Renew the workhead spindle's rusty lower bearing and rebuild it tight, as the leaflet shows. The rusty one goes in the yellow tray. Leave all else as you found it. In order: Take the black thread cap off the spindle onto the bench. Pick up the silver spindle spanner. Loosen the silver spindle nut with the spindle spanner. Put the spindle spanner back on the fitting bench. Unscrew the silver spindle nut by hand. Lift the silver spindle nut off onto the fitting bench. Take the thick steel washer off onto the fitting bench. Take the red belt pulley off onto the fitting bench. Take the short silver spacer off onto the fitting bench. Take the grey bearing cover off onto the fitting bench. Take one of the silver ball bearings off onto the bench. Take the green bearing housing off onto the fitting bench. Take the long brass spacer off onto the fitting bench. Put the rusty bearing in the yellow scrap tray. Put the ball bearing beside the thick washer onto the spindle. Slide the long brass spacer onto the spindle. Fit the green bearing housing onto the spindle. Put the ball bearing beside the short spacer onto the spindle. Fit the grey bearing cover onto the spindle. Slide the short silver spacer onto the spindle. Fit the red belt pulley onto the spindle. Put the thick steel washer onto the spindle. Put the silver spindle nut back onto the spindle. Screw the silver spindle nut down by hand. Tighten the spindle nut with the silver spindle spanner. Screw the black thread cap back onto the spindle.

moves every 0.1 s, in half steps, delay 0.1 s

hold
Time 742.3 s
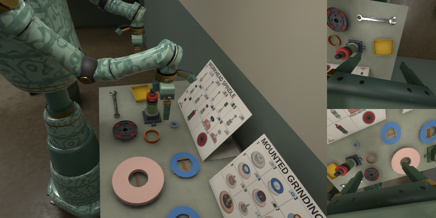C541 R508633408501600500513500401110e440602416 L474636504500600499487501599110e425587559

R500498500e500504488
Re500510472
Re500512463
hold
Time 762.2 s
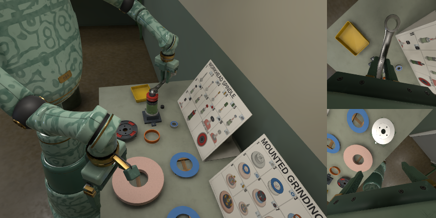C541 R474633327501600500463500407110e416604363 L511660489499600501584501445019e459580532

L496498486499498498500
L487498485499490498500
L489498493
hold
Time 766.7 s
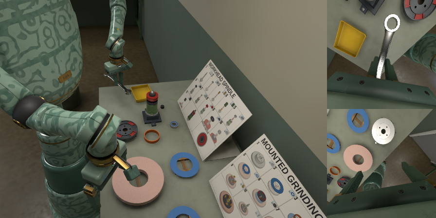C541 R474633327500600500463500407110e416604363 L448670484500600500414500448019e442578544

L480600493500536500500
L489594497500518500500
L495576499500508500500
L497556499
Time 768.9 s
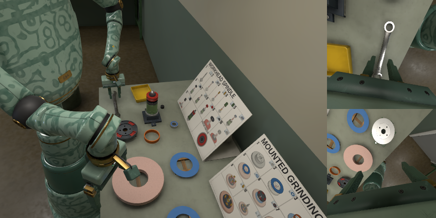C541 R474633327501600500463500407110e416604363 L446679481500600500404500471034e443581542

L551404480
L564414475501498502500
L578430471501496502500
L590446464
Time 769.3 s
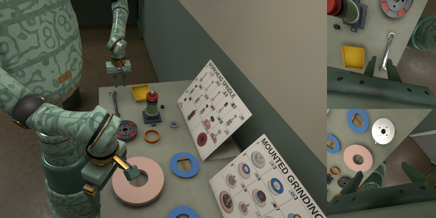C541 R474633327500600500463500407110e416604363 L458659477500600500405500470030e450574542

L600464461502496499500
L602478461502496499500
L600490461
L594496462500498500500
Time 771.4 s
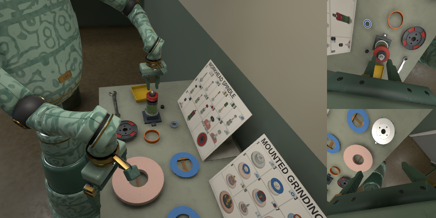C541 R474633327501600500463500407110e416604363 L495653462501600500406500466030e463582526

L500526500
L498524501e490516494
L498520501
L500516500
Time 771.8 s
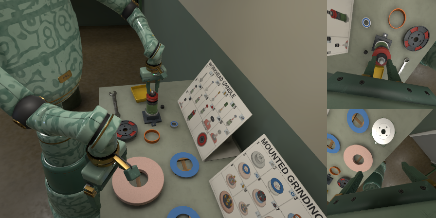C541 R474633327501600500463500407110e416604363 L495659462499600500406500465030e462586524

hold
hold
hold
L498500501500500500470
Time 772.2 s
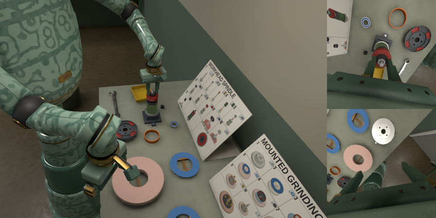C541 R474633327500600500463500407110e416604363 L495660462500600500406500465030e462586524

hold
hold
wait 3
L500500500500452500500
L500500500499404498500
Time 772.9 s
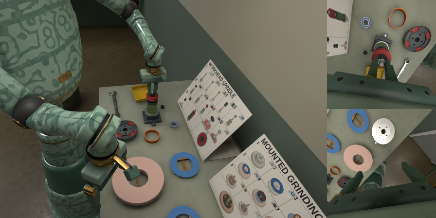C541 R474633327500600500463500407110e416604363 L495660462500600500408500460018e461586524

L500500500501390497500
L500500500502388499500
L500498500502388499500
L500498500501388497500
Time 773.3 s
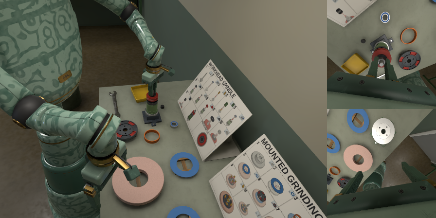C541 R474633327500600500463500407110e416604363 L495660462499600500469499405018e460587524

L500498500501388497500e490512499
L500498500502390499500
L500498500502390499500
L500498500502388499500
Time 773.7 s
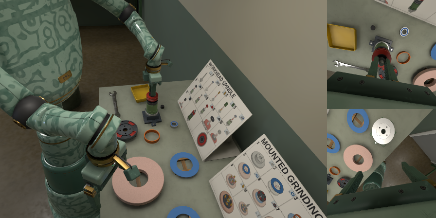C541 R474633327500600500463500407110e416604363 L495660462500600499552500414018e459589524

L500498500502388499500
L500498500502388499500
L500498500502388499500e490512494
L500498500502388499500
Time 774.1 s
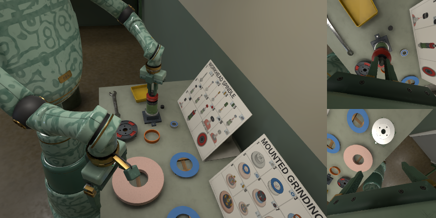C541 R474633327501600500463500407110e416604363 L495660462500600499599500484018e457591523

L500498500502390499500
L500498500502390499500
L500498500501388497500
L500498500501388497500
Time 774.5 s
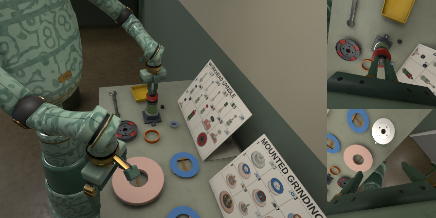C541 R474633327500600500463500407110e416604363 L495660462500600500577500564018e455593522

L500498500502388499500e489516493
L500498500502388499500
L500498500501388497500
L500498500501388497500
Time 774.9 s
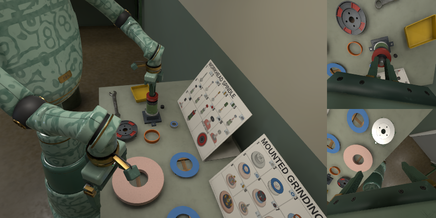C541 R474633327500600500463500407110e416604363 L495660462500600500502500600018e453596521

L500498500501388497500
L500498500501390497500
L500498500501390497500e485516490
L500498500501396497500
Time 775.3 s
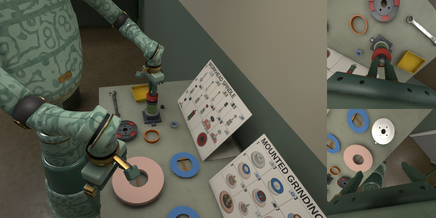C541 R474633327500600500463500407110e416604363 L495660462500600500426500567018e450599520

L500498500500436500500
L502498499500478500500
hold
hold
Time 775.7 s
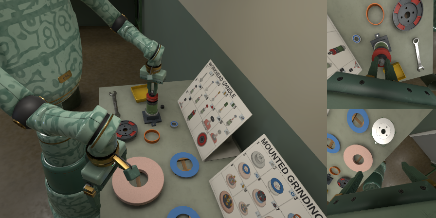C541 R474633327501600500463500407110e416604363 L495660462499600500405499532018e450600519

L500498500500500500510
hold
L500500500
hold
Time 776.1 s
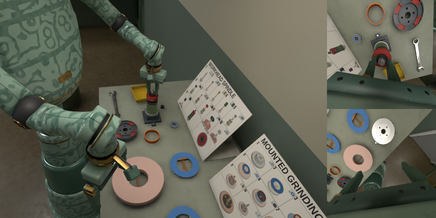C541 R474633327500600500463500407110e416604363 L495660462499600500405499532028e450600519

L498500501500510500500
L498500501500550500500
L500498500500592500500
L499498498500610500500
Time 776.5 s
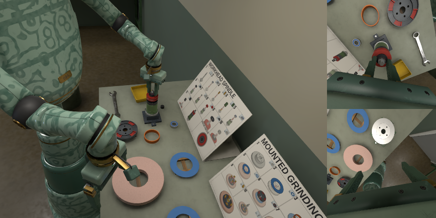C541 R474633327500600500463500407110e416604363 L495660462500600500431500572028e451598520

L500500500500612500500
L498500501499612503500e507490505
L498498501499614503500
L500500500500614500500
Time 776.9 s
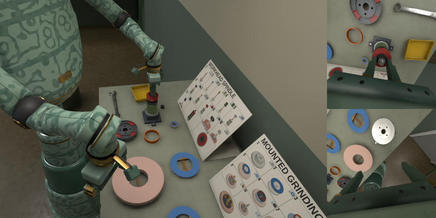C541 R474633327501600500463500407110e416604363 L495660462500600500500500600028e453596521

L500500500500614500500
L500498500499614503500
L498498501499612503500
L497500499500612500500e506494503
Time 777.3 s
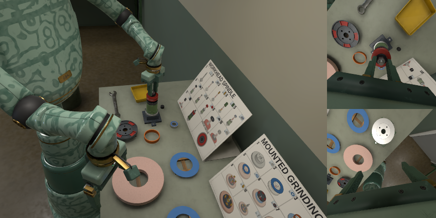C541 R474633327500600500463500407110e416604363 L495660462500600500577500564028e456593523

L500500500500614500500
L500500500501614502500
L498498501501612502500
L500498500498612501500
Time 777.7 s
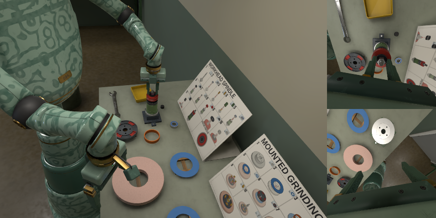C541 R474633327500600500463500407110e416604363 L495660462500600500598500483028e458591523

L498500501498614501500e504494502
L498500501500614500500
L500500500500612500500
L500498500499612503500
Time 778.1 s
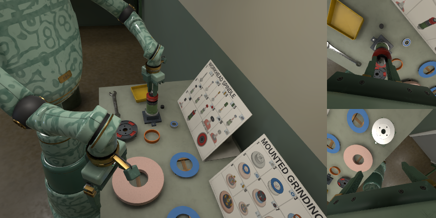C541 R474633327501600500463500407110e416604363 L495660462500600500550500413028e459589524

L498498501499614503500
L500498500498614501500
L500500500500612500500
L500500500500612500500e503498501
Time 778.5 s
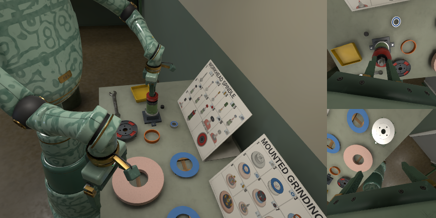C541 R474633327500600500463500407110e416604363 L495660462500600500466500406028e461587524

L498500501498606501500
L498498501498566501500
L500498500500522500472
L499500498
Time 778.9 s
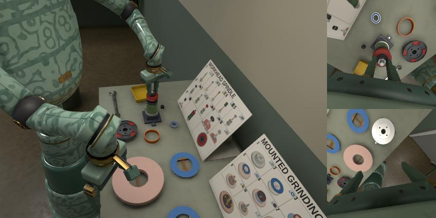C541 R474633327500600500463500407110e416604363 L495660463500600500424500435020e461586524

hold
hold
L500500500500490500500
L500500500500450500500
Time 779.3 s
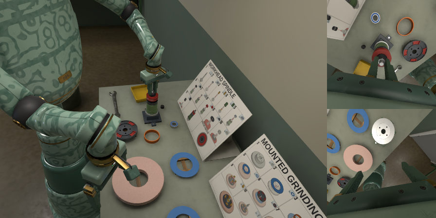C541 R474633327501600500463500407110e416604363 L495660462500600500426500433018e461586524

L500500500500408500500
L500500500501390497500
L500500500501386497500
L500500500502386499500e489512497
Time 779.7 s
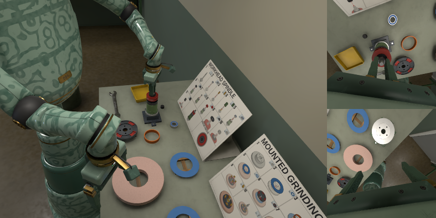C541 R474633327500600500463500407110e416604363 L495660462500600500495500400018e460587524

L501500502502386499500
L501500502501386497500
L501500502502386499500
L501500502502384499500
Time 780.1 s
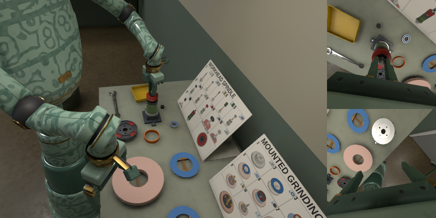C541 R474633327501600500463500407110e416604363 L495660462500600499574500432018e459589524

L501500502502384499500
L501500502502386499500e491512496
L501500502502386499500
L501498502502386499500
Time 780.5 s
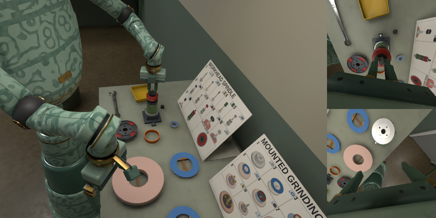C541 R474633327500600500463500407110e416604363 L495660462500600499599500515018e457592523

L501498502502386499500
L501498502502386499500e490512494
L501498502502386499500
L498498501502386499500
